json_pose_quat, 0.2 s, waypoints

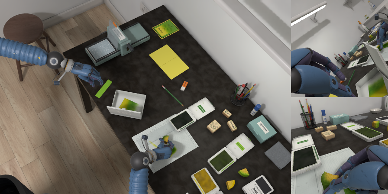R 922 -102 34, 52 53 -66, 72 -70 0, 10, tips 16 23 144, 15 59 142, 7 36 75, -9 33 64. L 767 294 184, 38 -37 -85, -60 60 -53, 22, tips 16 -15 145, 15 -69 142, 6 -34 79, -9 -31 70. Camera 471 -495 1568, 29 38 -88, 83 -56 4
{"right": {"position": [0.922, -0.102, 0.034], "rotation": [0.158, -0.840, -0.355, -0.377], "gripper": 0.010, "thumb": [0.016, 0.023, 0.144], "index": [0.015, 0.059, 0.142], "middle": [0.007, 0.036, 0.075], "ring": [-0.009, 0.033, 0.064]}, "left": {"position": [0.767, 0.294, 0.184], "rotation": [0.110, -0.369, 0.887, -0.255], "gripper": 0.022, "thumb": [0.016, -0.015, 0.145], "index": [0.015, -0.069, 0.142], "middle": [0.006, -0.034, 0.079], "ring": [-0.009, -0.031, 0.070]}}

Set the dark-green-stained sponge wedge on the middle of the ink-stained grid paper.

{"right": {"position": [0.922, -0.104, 0.021], "rotation": [0.159, -0.841, -0.355, -0.377], "gripper": 0.000, "thumb": [0.015, 0.027, 0.144], "index": [0.015, 0.054, 0.140], "middle": [0.007, 0.035, 0.074]}, "left": {"position": [0.767, 0.295, 0.184], "thumb": [0.015, -0.014, 0.145], "middle": [0.006, -0.034, 0.080], "ring": [-0.009, -0.032, 0.070]}}
